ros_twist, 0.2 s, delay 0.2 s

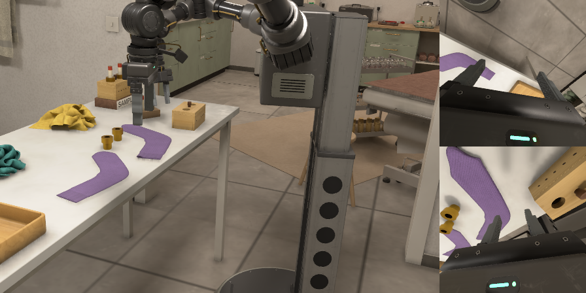R 499 -260 116, -18 17 -97, -70 -71 1, 50. L 408 467 284, 0 0 -100, 0 100 0, 110. Base. Camera 174 1539 601, 5 -94 -34, -100 -7 5

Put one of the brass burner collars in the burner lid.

right_twist: {linear: {x: 0.160, y: 0.173, z: -0.021}, angular: {x: -0.24, y: -0.16, z: -0.62}}
right_gripper: {position: 0.059}
left_twist: {linear: {x: 0.000, y: 0.000, z: 0.000}, angular: {x: 0.00, y: 0.00, z: 0.00}}
left_gripper: {position: 0.110}
cmd_vel: {linear: {x: 0.000, y: 0.000}, angular: {z: 0.00}}
